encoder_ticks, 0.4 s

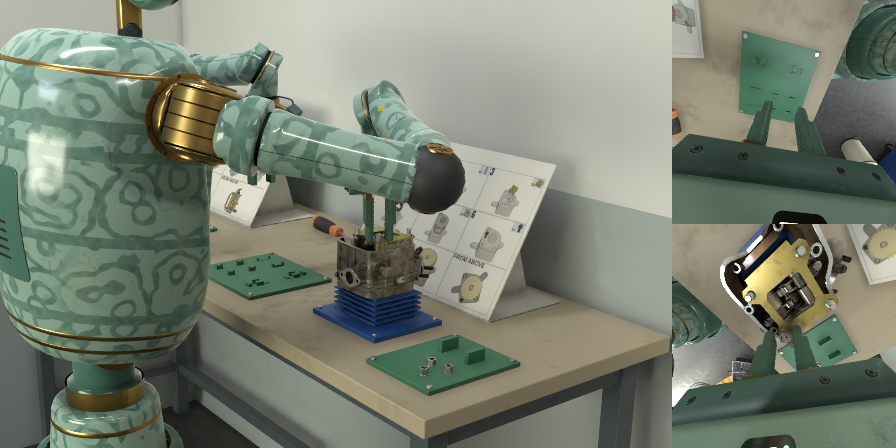R joints 79 44 -71 119 -145 127 141, 421 -180 173, 1 0 -100, 91 -41 1, 22. L joints 93 41 -80 123 133 -122 33, 394 149 212, 0 1 -100, -100 0 0, 30. Torso joints 318. Base. Camera -551 -1404 606, 57 78 -26, 81 -58 1
2945,2550,1245,3401,404,3490,3652,22,3105,2515,1140,3444,3558,660,2427,30,318,0,0,2048

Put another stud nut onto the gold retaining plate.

2961,2551,1250,3404,413,3505,3649,22,3105,2515,1140,3445,3557,661,2427,30,318,0,0,2048
